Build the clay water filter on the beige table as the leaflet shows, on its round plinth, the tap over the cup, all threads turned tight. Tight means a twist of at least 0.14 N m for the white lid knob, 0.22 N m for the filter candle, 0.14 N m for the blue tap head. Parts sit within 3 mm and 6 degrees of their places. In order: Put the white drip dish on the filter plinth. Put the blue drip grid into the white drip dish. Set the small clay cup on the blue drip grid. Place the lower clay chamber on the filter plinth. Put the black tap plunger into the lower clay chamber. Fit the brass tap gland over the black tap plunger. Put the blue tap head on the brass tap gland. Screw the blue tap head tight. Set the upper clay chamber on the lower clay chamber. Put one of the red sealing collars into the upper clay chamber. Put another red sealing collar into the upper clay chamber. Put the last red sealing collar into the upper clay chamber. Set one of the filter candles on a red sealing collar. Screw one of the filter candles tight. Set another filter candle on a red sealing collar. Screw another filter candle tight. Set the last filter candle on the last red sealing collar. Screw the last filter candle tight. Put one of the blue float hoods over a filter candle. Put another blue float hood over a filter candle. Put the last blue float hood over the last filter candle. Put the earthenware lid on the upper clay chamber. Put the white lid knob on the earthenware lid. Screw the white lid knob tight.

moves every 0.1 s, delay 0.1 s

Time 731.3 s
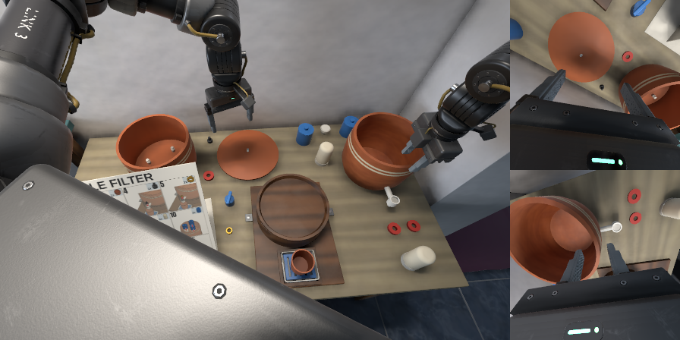C557 R604637343499600507508507401043e621543284 L485636375500600500410500457102e435535357 E526557

R499528501
R500528500e495514505
R500527499e495514505
R500527499500500499500e495518504
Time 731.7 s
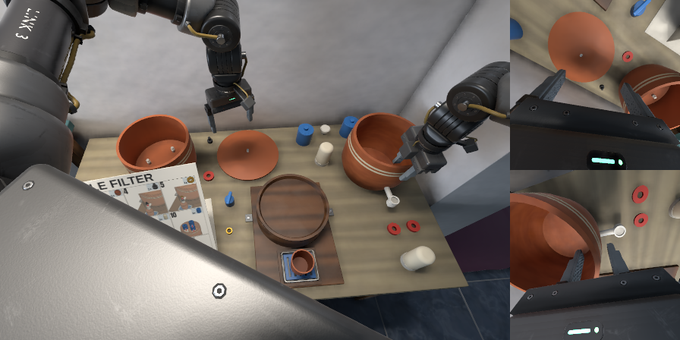C558 R603649343499600507508507401043e620551285 L484637375500600500410500457102e435536356 E526557

R500528499e495521504
R500525501500500500500
R500521501
R500514499
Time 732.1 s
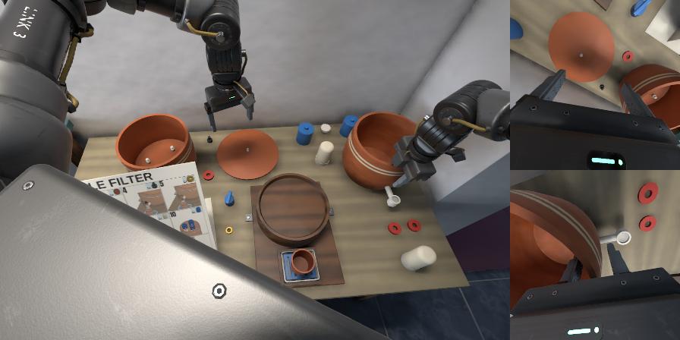C558 R603657343500600507508507401043e617556286 L485635375500600500410500457102e435534356 E526557

hold
hold
R500499500500500500460
R500499500500500500460
R500500500500500500460
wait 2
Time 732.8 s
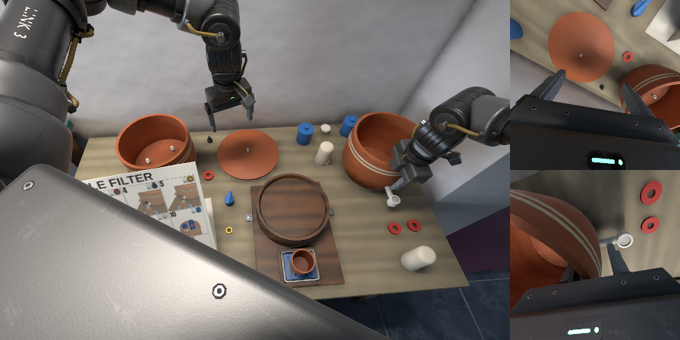C558 R603660343500600507508507401043e617559287 L484635375500600500410500457102e435535356 E526557

hold
R500499500500500500467
hold
R500499502
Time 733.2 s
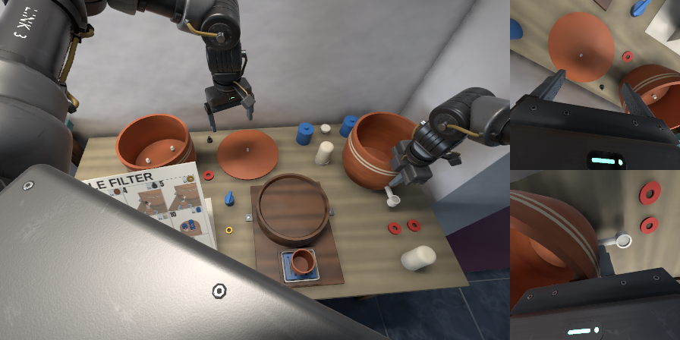C557 R603660342500600506508506401015e616559287 L485635375500600500410500457102e435535357 E526557

hold
hold
hold
hold
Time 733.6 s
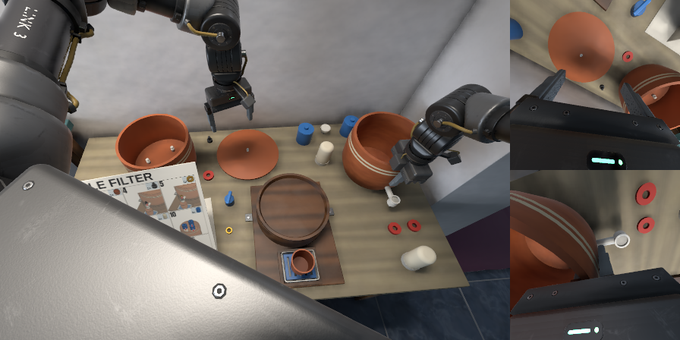C558 R603660342500600502508502400013e614559288 L484635375500600500410500457102e435534356 E526557

hold
R500497504
R500494504
R500490504
R500485504
R499478504
